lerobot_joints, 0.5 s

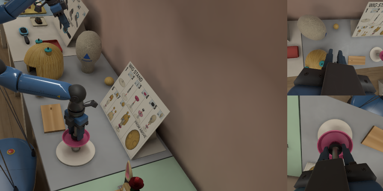R joints 13 7 78 0 -85 126, 467 -303 867, 1 1 -100, -66 75 0, 44. L joints 1 -8 140 0 -106 0, 429 220 1133, 45 0 -89, 1 -100 0, 18. Torso joints 845. Base. Camera 424 -1248 1826, 25 76 -60, 97 -20 15
{"right_j1.pos": 12.9, "right_j2.pos": 7.1, "right_j3.pos": 78.2, "right_j4.pos": 0.3, "right_j5.pos": -85.0, "right_j6.pos": 125.9, "right_grip.pos": 46, "left_j1.pos": 1.1, "left_j2.pos": -7.6, "left_j3.pos": 140.2, "left_j4.pos": 0.4, "left_j5.pos": -105.6, "left_j6.pos": -0.1, "left_grip.pos": 19, "t1.pos": 845.0, "forward.pos": 0.0, "left.pos": 0.0, "turn_left.pos": 0.0}

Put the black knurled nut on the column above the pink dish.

{"right_j1.pos": 12.8, "right_j2.pos": 7.0, "right_j3.pos": 78.3, "right_j4.pos": 0.0, "right_j5.pos": -84.9, "right_j6.pos": 168.3, "right_grip.pos": 59, "left_j1.pos": 1.0, "left_j2.pos": -7.6, "left_j3.pos": 140.2, "left_j4.pos": 0.4, "left_j5.pos": -105.6, "left_j6.pos": -0.1, "left_grip.pos": 19, "t1.pos": 845.0, "forward.pos": 0.1, "left.pos": 0.0, "turn_left.pos": 0.0}
